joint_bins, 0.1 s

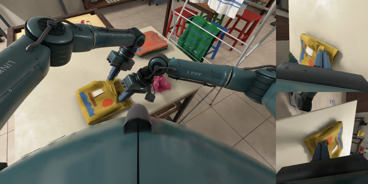R joints 63 26 -84 99 -89 54 -143, 381 64 826, -16 64 -75, -38 66 64, 4. L joints 86 -3 -120 47 99 -105 -103, 496 126 826, -32 56 -76, 38 -66 -64, 3. Torso joints 357. Base. Head 0 55. Camera 101 0 1274, 57 0 -82, 0 -100 0

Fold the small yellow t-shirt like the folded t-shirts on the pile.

128 128 128 128 128 128 128 78 128 128 128 128 128 128 128 79 128 128 128 128 128 128
